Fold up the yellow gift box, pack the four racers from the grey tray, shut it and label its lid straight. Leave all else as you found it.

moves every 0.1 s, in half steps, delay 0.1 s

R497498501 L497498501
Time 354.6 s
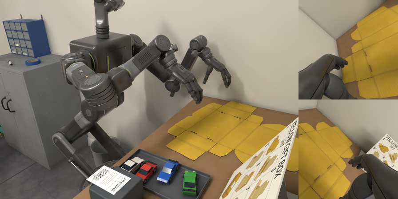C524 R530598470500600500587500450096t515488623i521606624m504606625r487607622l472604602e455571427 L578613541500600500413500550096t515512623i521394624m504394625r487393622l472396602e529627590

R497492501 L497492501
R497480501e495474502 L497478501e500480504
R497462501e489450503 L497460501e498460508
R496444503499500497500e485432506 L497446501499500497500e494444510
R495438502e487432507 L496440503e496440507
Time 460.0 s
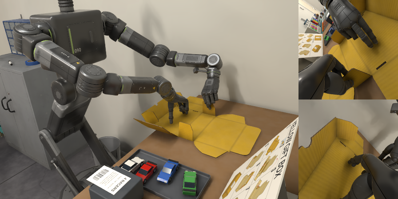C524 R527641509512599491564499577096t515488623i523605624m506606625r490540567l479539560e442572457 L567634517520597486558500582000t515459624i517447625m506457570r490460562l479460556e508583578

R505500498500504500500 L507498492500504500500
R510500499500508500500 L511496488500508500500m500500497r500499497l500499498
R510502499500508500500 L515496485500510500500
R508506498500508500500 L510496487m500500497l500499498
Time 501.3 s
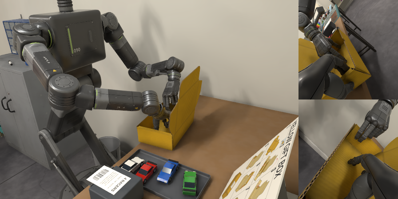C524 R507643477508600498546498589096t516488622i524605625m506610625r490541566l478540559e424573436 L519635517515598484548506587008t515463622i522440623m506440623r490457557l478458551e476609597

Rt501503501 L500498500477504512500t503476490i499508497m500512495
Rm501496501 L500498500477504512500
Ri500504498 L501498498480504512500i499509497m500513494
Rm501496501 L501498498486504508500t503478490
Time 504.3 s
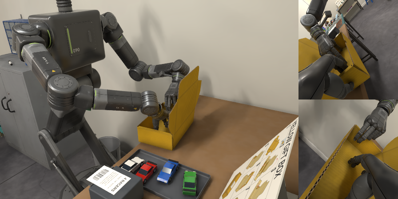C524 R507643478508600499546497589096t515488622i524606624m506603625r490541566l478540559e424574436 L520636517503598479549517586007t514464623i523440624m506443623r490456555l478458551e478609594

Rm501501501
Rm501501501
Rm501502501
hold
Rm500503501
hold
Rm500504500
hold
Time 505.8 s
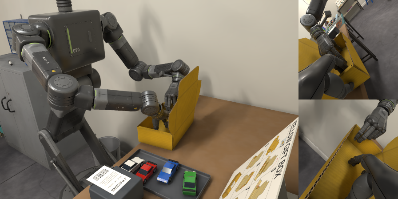C524 R507643477508600499546498589096t515489622i524606624m507608625r490541566l478540559e424574436 L520636517503598479549517586008t514464623i523440624m506443623r490456555l478458551e478609594

Rt504502501m499502500
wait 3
Rm500501500
Rm500500501
hold
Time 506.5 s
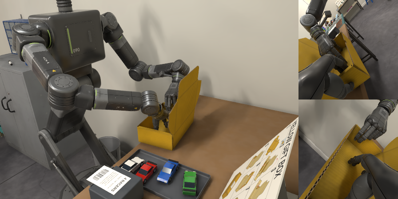C524 R507643478508600498546498589096t515489622i524606624m506609625r490541566l478540559e424574436 L520636517503598479549517586008t514464623i523440624m506443623r490456555l478458551e478609594

Rm500499501
hold
Rm500498501
hold
Rm500497501
hold
hold
Rm500496501
hold
hold
Rm500495501
hold
hold
Rm501494501
hold
hold
Rm500493501
Rm500493502
hold
hold
Rm501492502
hold
hold
hold
hold
Rm500491501
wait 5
Rm500492502
hold
hold
Rm500493502
hold
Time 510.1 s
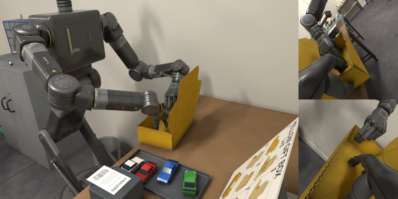C524 R507643478508600499546497589096t515488622i524606624m506606625r490541566l478540559e424574436 L520636517503598479549517586008t514464623i523440624m506443623r490456555l478458551e478609594

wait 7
R496518495 L501512498
R497516496m501494501 L502496501
R505516503 L514494508504500509500
R513516510499502502500m500494501 L527494513502502505500t502489497i500502500m500504499
R522514519499504502500 L537496520m499506498
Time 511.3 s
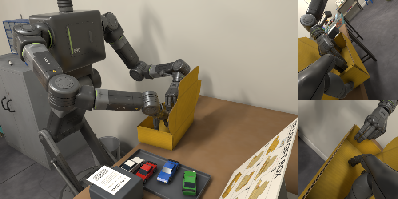C524 R507643478508600499546497589096t517488622i524606624m508606625r490541566l478540559e424574436 L520636518502598481548516586007t514463623i523440624m506442624r490457556l478458551e479609595

R529516523m498497501 L539498524499502502500t501493498i500504499m499509497
R534516526499504502500t499504500 L541498525501502503500t501493498i499505499m499510496
R532516525500504500500m498499501 L539498524
R521516516t498503500m498500501 L530498517500502500500
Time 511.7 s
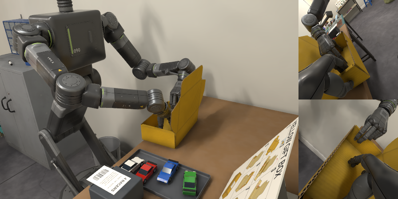C524 R512643481507600499547497588096t519488622i524606624m508603625r490541566l478540559e429574441 L526636520499598480549517585006t515461623i523440624m506440625r490457556l478458551e483606595

R508516507t498503501 Lt501491497
Rt497503501m498501501 Li500503499
Rm498502501
Rm498503501
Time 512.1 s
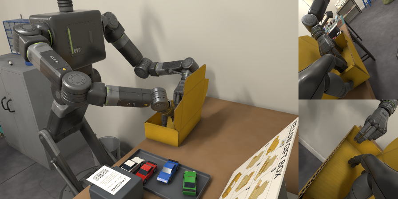C524 R516643484508600499548497587096t519489622i524606624m506602626r490541566l478540559e432574444 L530636523499598480550518585005t514461623i523440625m506441625r490457556l478458551e485605595

Rm498504500
Rt497503500m499505500 B505500500
Rt496503500m499505500 B515501500
R500516496m500504500 B526501499
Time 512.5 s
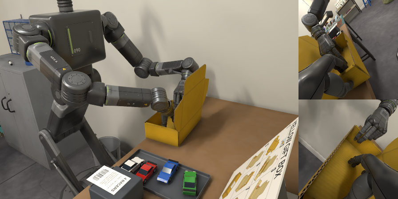C524 R516643484508600499548497587096t518490622i524606624m505604626r490541566l478540559e432574444 L530636523499598481550517585006t514461623i523440625m506441625r490457556l478458551e486605594

L507500495t501496498i500501499m500507496 B530501499
Rt495502500 B522500499
Rt493502500
Lt501492498
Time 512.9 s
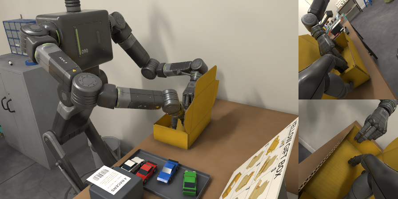C524 R527643478506600499549498587096t522490622i524606624m506607625r490541566l478540559e441574438 L541636517498598481550517585006t515463623i523441624m507442624r490457556l478458551e495604589

Rt490502501 Lt501491498i500501500
Rt492502500 Lt501492498
Rm501499500 Lt501495499i500501500
Rt496502500m502499500
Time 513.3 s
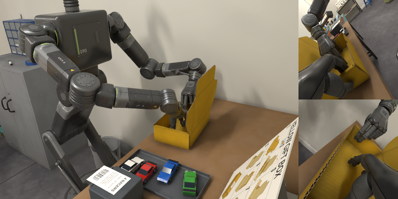C524 R525643479507600498549498587096t515491622i524606624m505608625r490541566l478540559e441574438 L539636518499598480551517584006t515462623i523441624m507441624r490457556l478458551e494605589

hold
Rm502498500 Lt500494498m499507497
Lt500492497i499503499m499508496
Rm502497500 Lt500491497m499509496
Lt500491497
R499500497500500500500
Rm501497501 Li500503499
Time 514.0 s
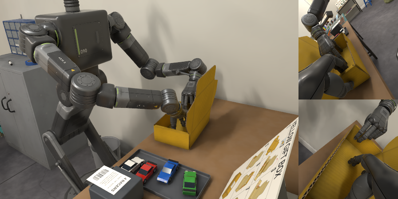C524 R525643479507600498549498587096t516490622i524606624m507608625r490541566l478540559e441574438 L539636518499598480551517584006t515462623i523441624m506442625r490457556l478458551e494605589

hold
Rm500497501 Lt500495499i500501500m500508497
Rt501499500
Rt502499500
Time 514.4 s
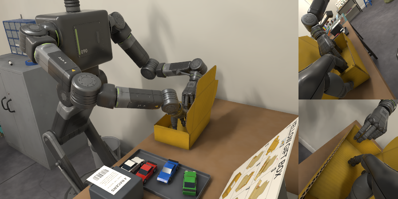C524 R526643478507600498550498587096t511493622i524606624m507606625r490541566l478540559e441574438 L540636517499598480551517584006t514462624i523441624m507442625r490457556l478458551e495604589

Rt503499500 Lm499507496
Rt503499500m499498500
Rt504499500 Lt501493498m499508496
Lt500495498m499507496
Rt505499501m499499501
Rm499500501
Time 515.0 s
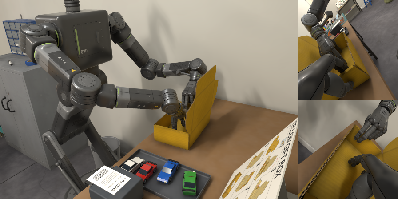C524 R526643478507600498549498587096t513493622i524606624m507605625r490541566l478540559e441574438 L540636517499598481551517585006t514462624i523441624m506442625r490457556l478458551e494604589

Rt505499500 Lt501495499
Rt505499500
Rm500501500
R497502498
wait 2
Rm499501500
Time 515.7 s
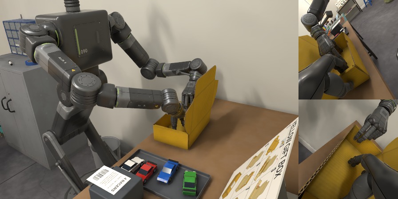C524 R526643478507600498549498587096t517493623i524606624m507606626r490541566l478540559e441574438 L540636517499598481551517585006t514462624i523441624m506442624r490457556l478458551e494604589

hold
R497492498t499510502i500491501m500496499 Lt501497499m500504498
R497466498t498515502i500486502m500490500 Lt500499500i500501500m500501500
R497436498t498516501i500485501m500489500 Lt500501500i500499500m500499500
R497410498t499510500i500488500m500488500 Lt500502500i500498500m500499500
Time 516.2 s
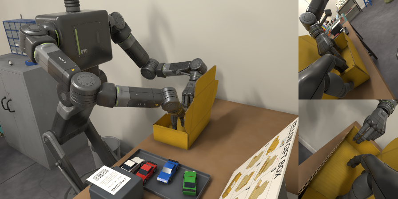C524 R526639478507600498549498587078t516504625i524595626m506599625r490541566l478540559e441573437 L540636517499598481551517585007t514463624i523441624m506441625r490457556l478458551e494604589

R495400497t499507500i500490500m500488500e498448467 L496500500t500502500i500497500m500498500
R494394494500504500500t500506500i500489500m500488500e496442466 Lt500503500i500497500m500498500
R488408484502512501500t500500499i500496500m500488500e486448463 Lt500509500i500492500m500492500r500502502l501501502
R478442469502526501500t500501500i500496500m500495500 Lt501515500i500486501m500487500r500503504l500501503
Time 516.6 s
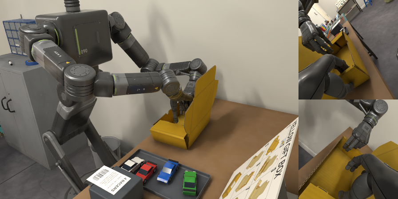C524 R525621478507600498551498586054t515514625i524581626m506584625r490541566l478540559e440564431 L540636517499598480550517585013t514466624i523437624m506438625r490457556l478458551e494605589

R469476453503536502500t500498500i500499500m500499500 L498486499t501519500i500482501m500483500r500502508l501502506
R462496445503542502500t500506499i500495499m500499499r500500499l501500500 L500450496t501519501i501481501m500482501r500501508
R461500442503544502500t500503500i500499500m500498500r500500501 L503414495t500519500i501481500m500482500r500500505l500500503
R463500443502544501500t500504500i500498500m500497500r501500500 L505396498500496500500t500519500i500482500m500482500r500500503l500500502
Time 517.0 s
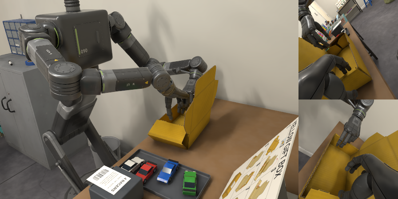C524 R520616469506600498569497572049t515515624i523577625m506580625r490541565l478540559e433559422 L540631517499598480550517585055t515487625i524416626m506418625r490460564l479461557e495604589

R465500444501544503500t500499500i500501500m500499500r500500501 L502408508499488502500t501516500i500485500m500482500
R464500446503544504500e450486467 L503438520496474503500t501516498i500490499m500484500
R462500445503544504500e450486470 L502470529494464503500i500493498l501500501
R462500445502544501500e451490473 L499490534494460503500i500496499
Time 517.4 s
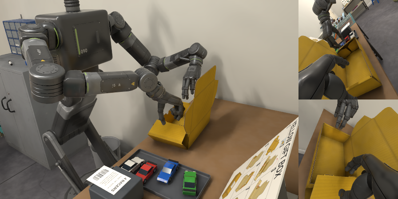C524 R513617458503600498587498549048t515516624i524578625m506578625r490541566l479540559e422557415 L541616519500598479541519589096t515508624i524397625m506396625r490460566l478461558e498601590

R463500443502544501500 L499496534494460503500m500499500
R463500443502544501500 L499498534495460502500
R464502441503544504500 L500498532495460502500
R464502441503544504500 L499498534495460502500e444522522
